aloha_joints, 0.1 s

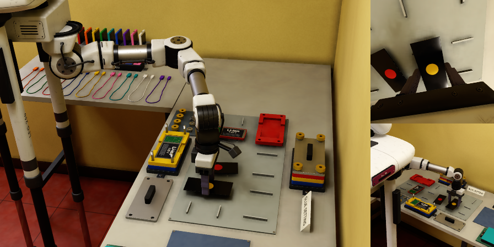R joints -19 90 97 94 91 82 -69, 714 -258 34, 0 -1 -100, -12 -99 1, 61. Torso joints 631. Base. Camera 827 -1415 929, -13 85 -51, 99 12 -4
[-0.324, 1.568, 1.696, 1.646, 1.581, 1.438, -1.199, 0.56, 0.631, 0.000, 0.000, 0.000]

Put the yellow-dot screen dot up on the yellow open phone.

[-0.351, 1.616, 1.654, 1.687, 1.530, 1.485, -1.012, 0.49, 0.631, 0.000, 0.000, 0.000]
